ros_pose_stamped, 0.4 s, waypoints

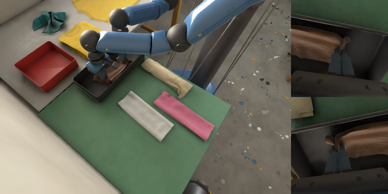R 456 -67 841, 4 2 -100, 88 47 4, 5. L 581 0 842, 0 0 -100, 88 47 0, 5. Base. Camera 600 497 1503, -21 -42 -88, -91 42 1
right_pose: {position: {x: 0.4555, y: -0.0673, z: 0.8412}, orientation: {x: 0.516, y: 0.856, z: 0.016, w: 0.011}}
right_gripper: {position: 0.0050}
left_pose: {position: {x: 0.5811, y: -0.0001, z: 0.8417}, orientation: {x: 0.514, y: 0.858, z: 0.001, w: 0.000}}
left_gripper: {position: 0.0051}
base: {forward: 0.0000, left: 0.0000, turn_left: 0.000}

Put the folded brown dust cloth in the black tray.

right_pose: {position: {x: 0.4521, y: -0.0562, z: 0.8289}, orientation: {x: 0.516, y: 0.856, z: 0.005, w: 0.004}}
right_gripper: {position: 0.0058}
left_pose: {position: {x: 0.5748, y: 0.0080, z: 0.8296}, orientation: {x: 0.514, y: 0.858, z: 0.001, w: 0.001}}
base: {forward: 0.0000, left: 0.0001, turn_left: 0.000}
